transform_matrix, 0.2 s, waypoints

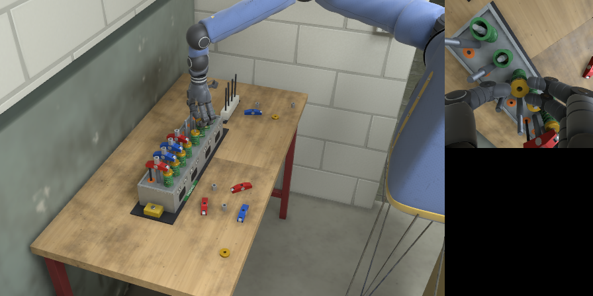R 878 -238 162, 0 0 -100, -81 59 0, 23, tips 0 -24 158, 15 22 160, -15 21 160. Base. Camera 251 1156 1162, 29 -75 -60, -93 -36 0
matrix: -0.586 -0.810 -0.003 0.878 -0.810 0.586 -0.001 -0.238 0.002 0.002 -1.000 0.162; gripper: 0.023; thumb: 0.000 -0.024 0.158; index: 0.015 0.022 0.160; middle: -0.015 0.021 0.160
base: 0.000 0.000 0.000

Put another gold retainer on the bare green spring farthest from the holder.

matrix: -0.586 -0.810 -0.001 0.879 -0.810 0.586 -0.001 -0.238 0.001 0.000 -1.000 0.157; gripper: 0.008; thumb: 0.000 -0.020 0.157; index: 0.015 0.018 0.159; middle: -0.015 0.016 0.158
base: 0.000 0.000 -0.001
